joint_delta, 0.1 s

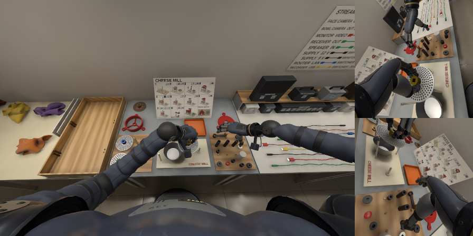R joints 56 72 -94 105 90 -23 -30, 435 -293 993, 1 1 -100, 62 79 1, 96, tips 15 -20 118, 21 115 119, 4 115 121, -12 115 117, -28 113 96. L joints 18 11 -50 114 22 -79 2, 389 -59 1039, 0 0 -100, -57 82 0, 20, tips 15 -28 124, 24 -62 125, 6 -64 125, -10 -43 55, -22 -42 51. Torso joints 923. Base. Head 0 54. Camera 122 -1 1624, 58 0 -81, 0 -100 0

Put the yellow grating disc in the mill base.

R472518517440621512377500t500500500i500500500m500500500r500500500l500500500 L531455446410472553532486t501487496i499507498m501507497r500501500l501501501 B500500500
